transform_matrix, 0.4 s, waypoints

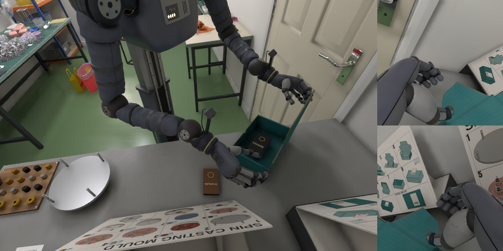R 544 -173 167, 69 63 -36, 67 -74 0, 51, tips 15 14 124, 21 80 125, 4 80 125, -13 81 121, -28 83 109. L 544 184 167, 69 -63 -36, -68 -73 0, 51, tips 15 -14 124, 21 -80 126, 4 -80 125, -12 -80 121, -28 -83 110. Base. Camera 601 -492 634, -49 50 -71, 77 64 -9
right matrix: 0.263 0.675 0.690 0.544 0.241 -0.738 0.630 -0.173 0.934 0.000 -0.356 0.167; gripper: 0.051; thumb: 0.015 0.014 0.124; index: 0.021 0.080 0.125; middle: 0.004 0.080 0.125; ring: -0.013 0.081 0.121; little: -0.028 0.083 0.109
left matrix: 0.264 -0.678 0.686 0.544 -0.241 -0.735 -0.634 0.184 0.934 0.002 -0.358 0.167; gripper: 0.051; thumb: 0.015 -0.014 0.124; index: 0.021 -0.080 0.126; middle: 0.004 -0.080 0.125; ring: -0.012 -0.080 0.121; little: -0.028 -0.083 0.110
base: 0.000 0.000 0.000

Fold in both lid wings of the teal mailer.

right matrix: 0.288 0.549 0.785 0.576 0.187 -0.836 0.516 -0.135 0.939 -0.002 -0.343 0.163; thumb: 0.015 0.013 0.124; middle: 0.004 0.079 0.125; ring: -0.013 0.080 0.121; little: -0.028 0.083 0.110
left matrix: 0.283 -0.571 0.771 0.579 -0.193 -0.821 -0.537 0.146 0.940 0.004 -0.342 0.163
